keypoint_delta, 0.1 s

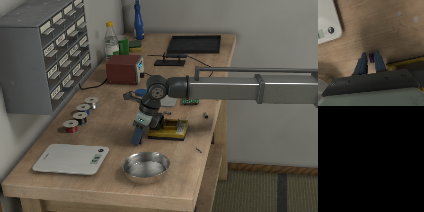R -132 912 1615, -38 92 8, 30 4 95, 24. Camera 932, -3 44 90, 100 6 0

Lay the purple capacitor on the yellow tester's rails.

R500501500504501513496500486
